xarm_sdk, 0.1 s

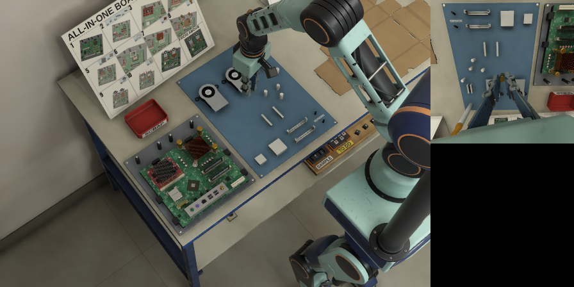R 503 62 120, 1 0 -100, -26 97 0, 15. Base. Camera -184 678 1521, 38 -27 -88, -61 -80 -2
arm.set_servo_cartesian([502.5, 62.5, 120.2, -180.0, 0.4, -165.1])
arm.set_gripper_position(90)
base.move(0.0, 0.0, 0.0)

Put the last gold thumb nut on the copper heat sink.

arm.set_servo_cartesian([495.0, 88.7, 122.3, -179.8, 0.0, -144.1])
arm.set_gripper_position(0)
base.move(0.1, 0.1, 0.0)
